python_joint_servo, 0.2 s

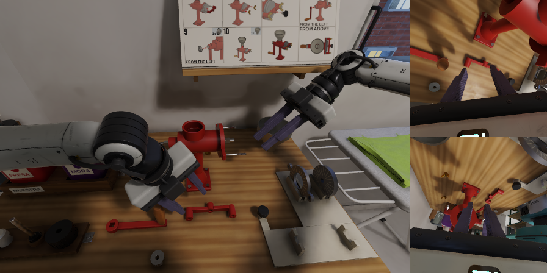R joints 104 50 -108 71 -35 79 -93, 524 -205 165, -10 69 -71, -96 -25 -11, 30. L joints 92 31 -91 119 -102 71 -59, 412 2 88, 22 -31 -92, 46 -80 38, 58. Torso joints 355. Base. Head -6 38. Camera 156 -9 479, 79 -8 -61, -10 -100 0
right.servo_j([1.820, 0.870, -1.893, 1.243, -0.605, 1.377, -1.631])
right.gripper.move(0.030)
left.servo_j([1.600, 0.537, -1.582, 2.080, -1.773, 1.236, -1.035])
left.gripper.move(0.058)
torso.move(0.355)
base.move(0.000, 0.000, 0.000)
head.move(-0.099, 0.660)

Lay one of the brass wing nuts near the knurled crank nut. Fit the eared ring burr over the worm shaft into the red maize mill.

right.servo_j([1.846, 0.844, -1.897, 1.232, -0.719, 1.478, -1.806])
left.servo_j([1.541, 0.645, -1.530, 2.058, -1.700, 1.106, -0.969])
head.move(-0.099, 0.662)
